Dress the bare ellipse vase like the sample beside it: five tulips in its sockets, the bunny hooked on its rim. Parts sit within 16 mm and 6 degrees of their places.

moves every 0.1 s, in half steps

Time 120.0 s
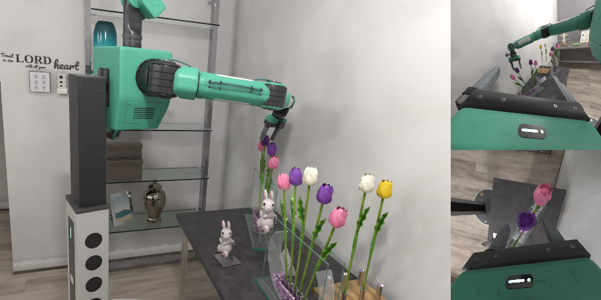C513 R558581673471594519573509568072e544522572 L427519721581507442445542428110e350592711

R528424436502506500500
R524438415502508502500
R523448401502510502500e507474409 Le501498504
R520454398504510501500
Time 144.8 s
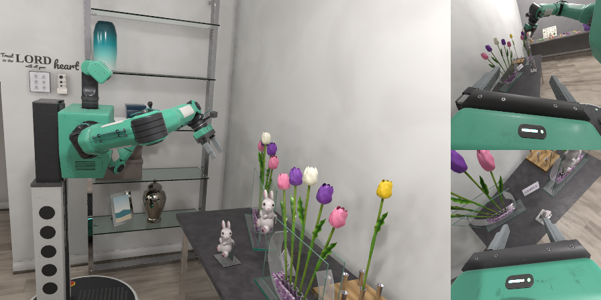C513 R498590602560579490474508404076e441552520 L414586747553507416422542454110e340659768

R501498390497468497500
R501508390497468497500
R502528396497468497500
R503546407497468497500
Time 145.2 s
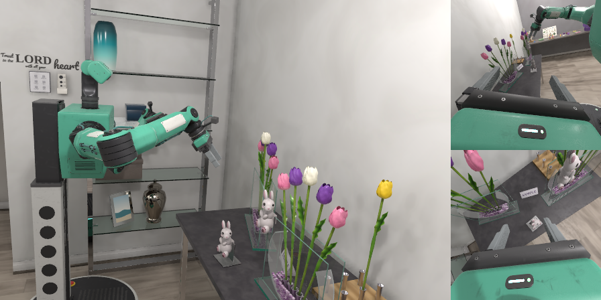C513 R499594579562578503497506400076e422566499 L414586746553507416422542454110e340659768

R504570425497468497500
R503590447495468497500
R504604472495470497500
R504608493497472497500
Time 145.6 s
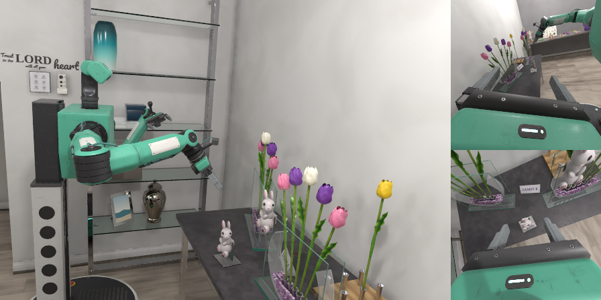C513 R501614570562577515520503402076e408577490 L415586746553508416422542454110e340659768

R505610503498474498500
R505612507498474498500
R504610511498476498500e511508506
R504608511498478498500e519504508
